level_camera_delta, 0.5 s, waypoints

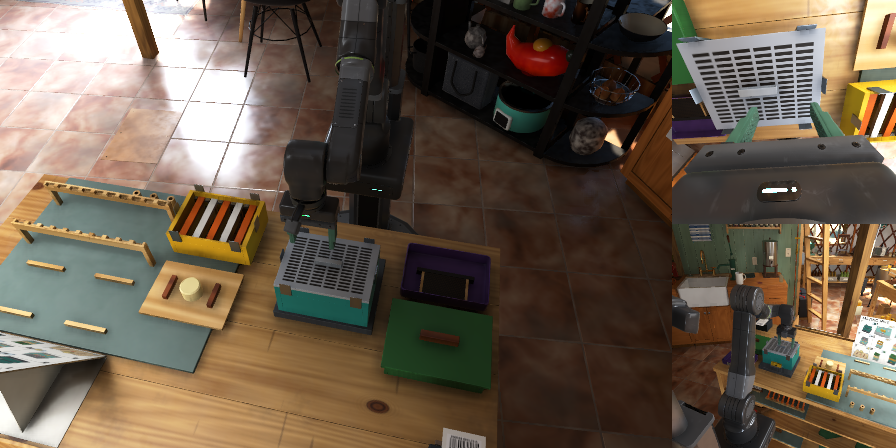R -62 833 644, 1 100 0, -98 1 21, 74. Base. Camera 1893, -1 77 64, 100 1 0

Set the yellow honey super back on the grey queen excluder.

R358508636500500500500 B500500500
